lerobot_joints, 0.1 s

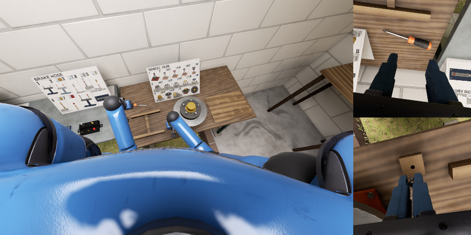R joints -43 6 84 0 -88 25, 369 52 57, 2 1 -100, -30 95 1, 9. L joints 21 -8 129 0 -96 -6, 428 352 245, 39 15 -91, -28 96 4, 44. Torso joints 823. Base. Camera 89 5 917, 40 3 -92, 8 -100 0
{"right_j1.pos": -42.8, "right_j2.pos": 5.6, "right_j3.pos": 83.7, "right_j4.pos": -0.1, "right_j5.pos": -88.1, "right_j6.pos": 25.5, "right_grip.pos": 10, "left_j1.pos": 21.4, "left_j2.pos": -7.7, "left_j3.pos": 129.0, "left_j4.pos": 0.1, "left_j5.pos": -96.3, "left_j6.pos": -5.6, "left_grip.pos": 47, "t1.pos": 822.9, "forward.pos": 0.0, "left.pos": 0.0, "turn_left.pos": 0.0}

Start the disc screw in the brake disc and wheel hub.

{"right_j1.pos": -40.4, "right_j2.pos": 7.0, "right_j3.pos": 90.8, "right_j4.pos": 0.1, "right_j5.pos": -94.5, "right_j6.pos": 28.6, "right_grip.pos": 0, "left_j1.pos": 21.4, "left_j2.pos": -7.6, "left_j3.pos": 128.9, "left_j4.pos": 0.1, "left_j5.pos": -96.3, "left_j6.pos": -5.6, "left_grip.pos": 47, "t1.pos": 823.0, "forward.pos": 0.0, "left.pos": -0.1, "turn_left.pos": 0.0}
